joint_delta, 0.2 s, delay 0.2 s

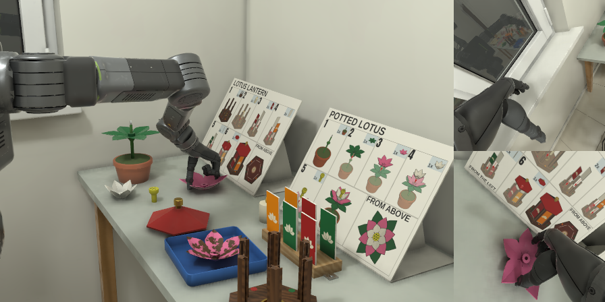R joints 85 50 -119 69 -125 55 -80, 554 -492 21, -1 0 -100, 54 -84 0, 53, tips 15 -1 125, 15 90 126, 6 44 72, -10 40 64, -21 40 57. L joints 91 61 -60 126 74 -97 59, 411 236 356, 0 0 -100, -100 0 0, 96, tips 15 12 123, 21 -106 124, 4 -106 125, -13 -107 122, -28 -104 102. Torso joints 334. Camera -967 -557 591, 95 0 -30, 0 -100 0

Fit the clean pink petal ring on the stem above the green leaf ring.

R505503500505501504498485t500510501i500490501m500500495r500500496l501500498
